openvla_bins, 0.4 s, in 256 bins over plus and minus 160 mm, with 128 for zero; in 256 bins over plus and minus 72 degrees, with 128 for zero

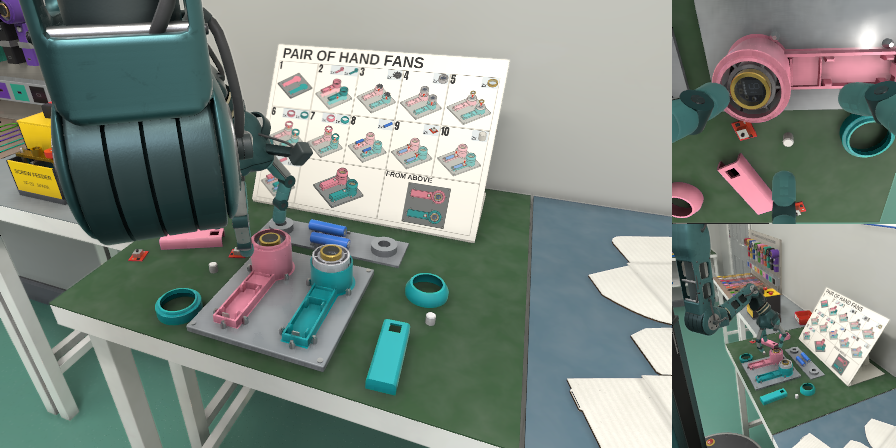R -122 3 635, 2 85 52, -79 33 -51, 81, tips 0 -49 152, 42 24 152, -42 24 152. Base. Camera 422, 0 -86 -51

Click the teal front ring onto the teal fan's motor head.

68 172 104 128 127 129 140 128 128 128 128 128 128 128 128 128 128 128 128
